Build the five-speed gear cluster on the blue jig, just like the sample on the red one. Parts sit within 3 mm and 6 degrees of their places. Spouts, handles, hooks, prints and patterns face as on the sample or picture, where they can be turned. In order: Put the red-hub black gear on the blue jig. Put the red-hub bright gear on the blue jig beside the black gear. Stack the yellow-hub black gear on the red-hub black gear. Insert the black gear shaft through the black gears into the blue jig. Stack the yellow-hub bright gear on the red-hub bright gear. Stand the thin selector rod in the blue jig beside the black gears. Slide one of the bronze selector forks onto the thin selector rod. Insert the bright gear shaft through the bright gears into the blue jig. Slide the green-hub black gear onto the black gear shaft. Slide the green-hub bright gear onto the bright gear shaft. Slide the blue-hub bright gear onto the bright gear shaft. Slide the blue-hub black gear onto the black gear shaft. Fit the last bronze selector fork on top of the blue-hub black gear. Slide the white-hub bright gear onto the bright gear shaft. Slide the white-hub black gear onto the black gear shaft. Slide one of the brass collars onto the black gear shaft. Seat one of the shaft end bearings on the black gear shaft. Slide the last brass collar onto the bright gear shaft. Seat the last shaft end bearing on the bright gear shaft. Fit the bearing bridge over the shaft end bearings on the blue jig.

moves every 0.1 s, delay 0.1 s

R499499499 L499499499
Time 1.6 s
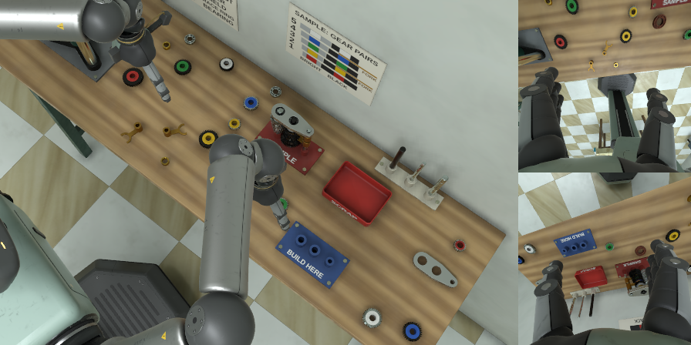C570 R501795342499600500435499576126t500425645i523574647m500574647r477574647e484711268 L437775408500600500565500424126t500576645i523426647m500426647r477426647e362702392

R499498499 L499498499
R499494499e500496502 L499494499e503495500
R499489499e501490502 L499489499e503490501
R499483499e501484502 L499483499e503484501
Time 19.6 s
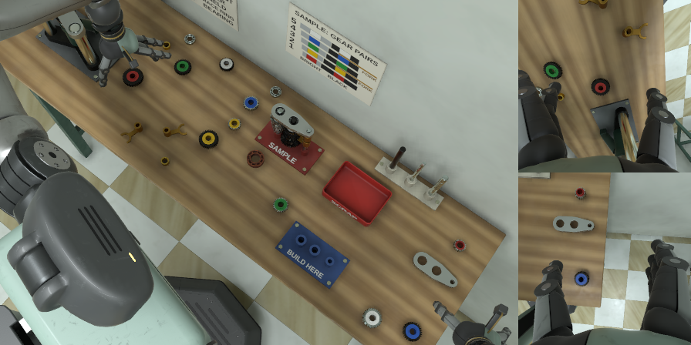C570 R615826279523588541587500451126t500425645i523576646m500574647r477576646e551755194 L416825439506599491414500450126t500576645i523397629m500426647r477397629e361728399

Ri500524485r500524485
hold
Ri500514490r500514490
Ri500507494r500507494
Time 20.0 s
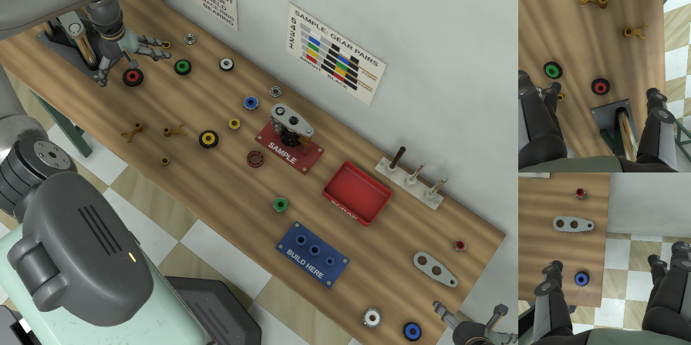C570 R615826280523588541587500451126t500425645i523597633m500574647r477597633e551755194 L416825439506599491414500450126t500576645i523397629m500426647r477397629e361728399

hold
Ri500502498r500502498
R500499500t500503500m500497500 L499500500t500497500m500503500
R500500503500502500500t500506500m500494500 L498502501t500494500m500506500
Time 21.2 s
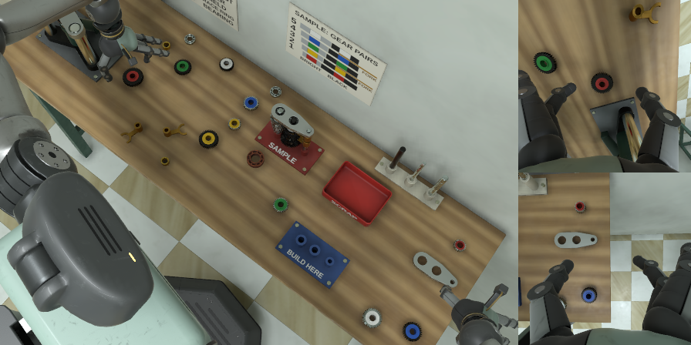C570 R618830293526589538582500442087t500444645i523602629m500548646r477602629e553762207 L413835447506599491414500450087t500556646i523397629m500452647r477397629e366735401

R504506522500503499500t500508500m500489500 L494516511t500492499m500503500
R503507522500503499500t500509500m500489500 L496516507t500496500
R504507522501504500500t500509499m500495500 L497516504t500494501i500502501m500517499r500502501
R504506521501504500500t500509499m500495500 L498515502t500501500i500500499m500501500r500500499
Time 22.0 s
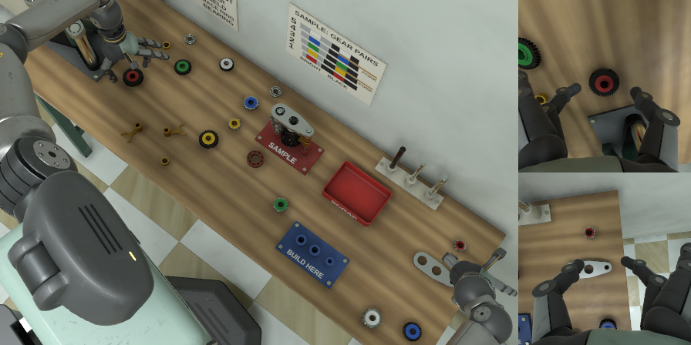C570 R621837312530589536576501435054t500461645i523602629m500532647r477602629e555767224 L411848451506599491414500450074t500548645i523397629m500456647r477397629e372743401

R504508521500504499500t500501500i500501500m500499500r500501500e496509528 L499504499t500499500
R503509521500503500500t500501500m500502500 L500501499
R504510521501503500500t500502501
R504511518501503500500
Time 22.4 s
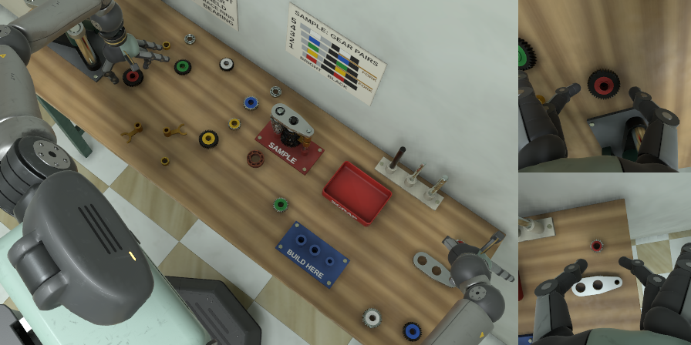C570 R623841322532589534573500431048t500464645i523603629m500530646r477603629e554770236 L411850451506599491414500450074t500547645i523397629m500456647r477397629e373745401

R503512516500503500500t500502500
R502512513500504500500
R502512509500504499500
R501511505500503499500
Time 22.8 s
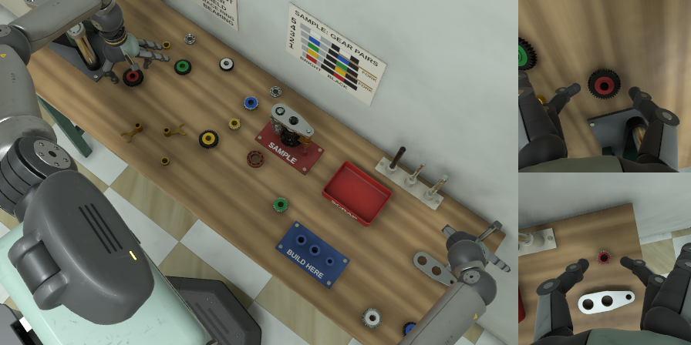C570 R625847328533589532569501427047t500467645i523603629m500532646r477603629e553770245 L411850451506599491414500450073t500547645i523397629m500456647r477397629e373744401

R500510503500503500500
R500507500501504500500
R499505500501503500500 L500499498
hold
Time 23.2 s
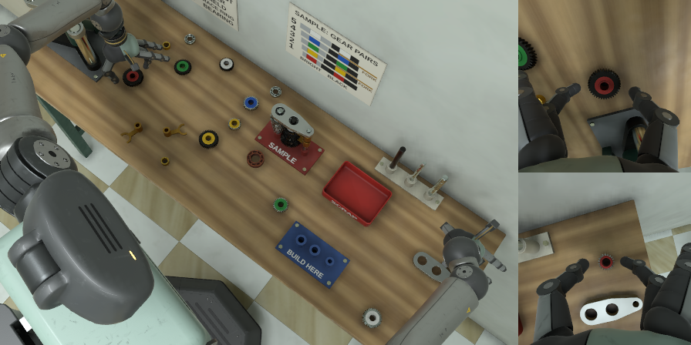C570 R625851330535589531565501424047t500467645i523603629m500532646r477603629e552771249 L411850451506599491414501450073t500547645i523397629m500456647r477397629e373744401

hold
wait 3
R500499497
hold
hold
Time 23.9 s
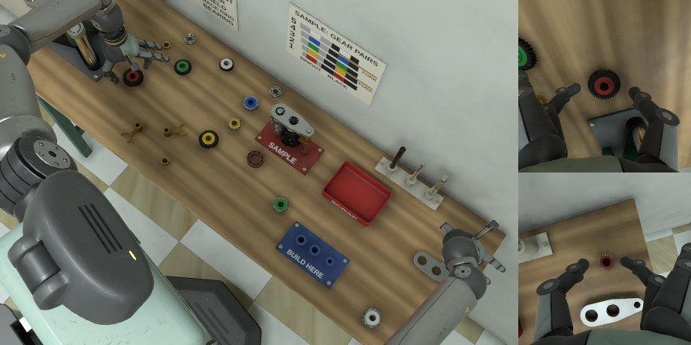C570 R625851330535589531565501424047t500467645i523603629m500532646r477603629e552772249 L411850451506599491414501450073t500547645i523397629m500456647r477397629e373744401

hold
L500499499
L500502499
L500504499500499500500
L499504499
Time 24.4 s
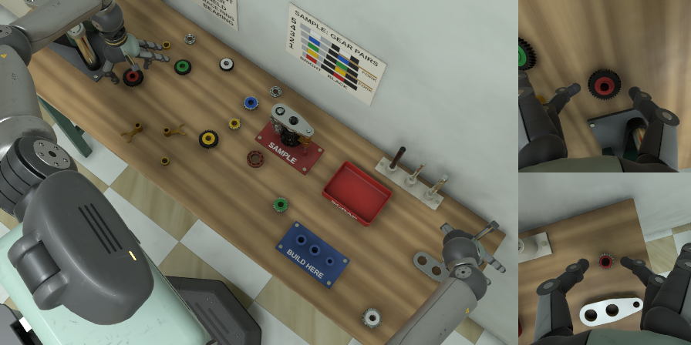C570 R625851330535589531565501424047t500467645i523603629m500532646r477603629e552772249 L411851451506599491414500449073t500547645i523397629m500456647r477397629e373745401

L500504499
L500504498
L500504498
L499504498
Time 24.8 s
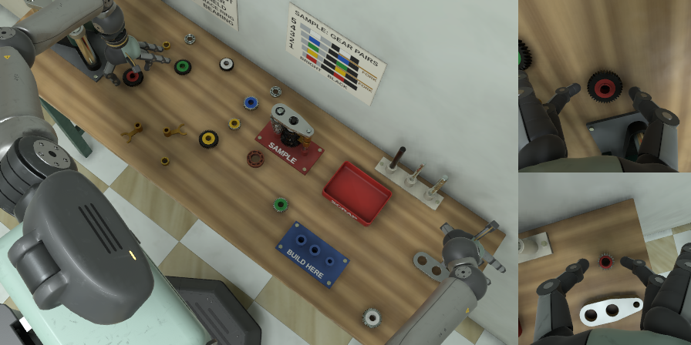C570 R625851330535589531565501424047t500467645i523603629m500532646r477603629e552772249 L411853452506599491414500449073t500547645i523397629m500456647r477397629e374746401

L499504499
L500504499
L501504498
L500504498
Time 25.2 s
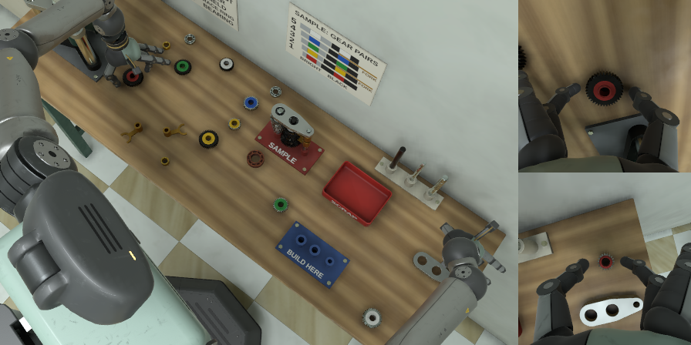C570 R625851330535588531565501424047t500467645i523603629m500532646r477603629e552772249 L411856452506599491414500449073t500547645i523397629m500456647r477397629e376748401

L500498498m500499500
hold
hold
hold
